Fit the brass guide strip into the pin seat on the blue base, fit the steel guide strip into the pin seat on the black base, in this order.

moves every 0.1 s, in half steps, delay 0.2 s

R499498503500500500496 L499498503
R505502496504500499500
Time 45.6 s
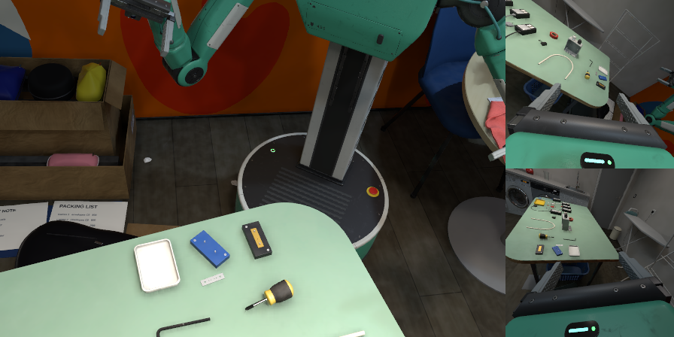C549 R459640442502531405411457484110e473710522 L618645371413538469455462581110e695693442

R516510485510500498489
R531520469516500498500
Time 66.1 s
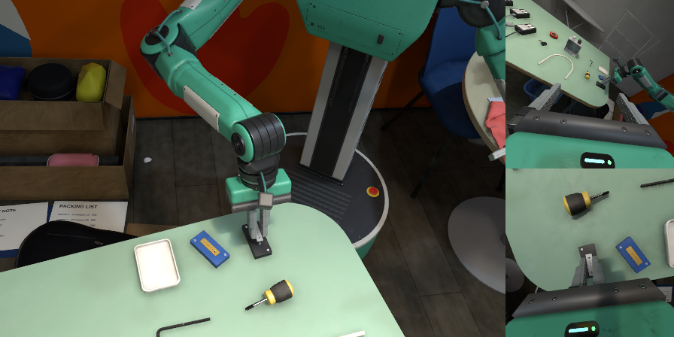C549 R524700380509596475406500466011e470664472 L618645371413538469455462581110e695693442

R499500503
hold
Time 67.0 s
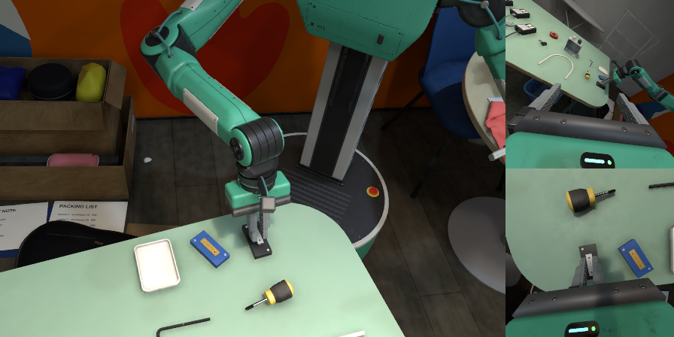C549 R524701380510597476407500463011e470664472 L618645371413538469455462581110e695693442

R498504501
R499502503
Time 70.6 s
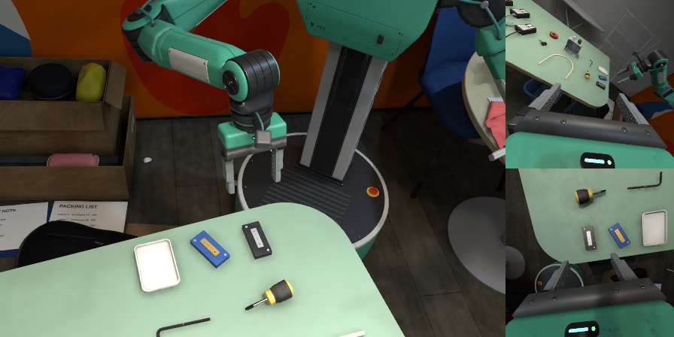C549 R519676392509597476407500463080e460655476 L618645371413538469455462581110e695693442

hold
hold
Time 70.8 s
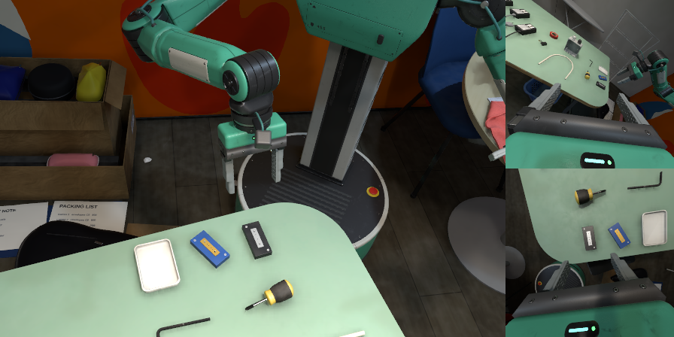C549 R519676392509597476407500463080e460655476 L618645371413538469455462581110e695693442

done
